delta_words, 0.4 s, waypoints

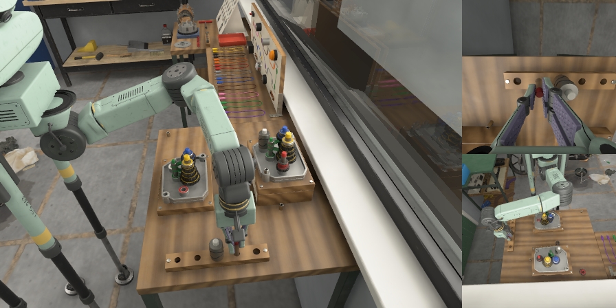R -9 635 424, 0 100 0, -100 0 -10, 12. Base. Camera 708, -2 65 76, 100 3 0

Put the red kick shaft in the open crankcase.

R left 3 up 35 away 4 tipaway 0 close 5 B500500500
